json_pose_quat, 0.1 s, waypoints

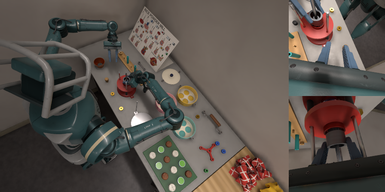R 422 43 133, -18 68 -71, -97 -26 0, 46. L 442 192 186, -49 -50 -71, -71 70 0, 31. Base. Camera 54 -354 1020, 37 23 -90, 68 -73 9
{"right": {"position": [0.422, 0.043, 0.133], "rotation": [0.233, -0.734, 0.561, 0.303], "gripper": 0.046}, "left": {"position": [0.442, 0.192, 0.186], "rotation": [0.350, 0.355, -0.854, 0.148], "gripper": 0.031}, "base": [0.000, 0.000, 0.000]}

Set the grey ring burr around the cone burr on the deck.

{"right": {"position": [0.423, 0.042, 0.131], "rotation": [0.258, -0.719, 0.550, 0.338], "gripper": 0.036}, "left": {"position": [0.442, 0.192, 0.187], "rotation": [0.356, 0.356, -0.852, 0.144]}, "base": [0.000, 0.000, 0.001]}
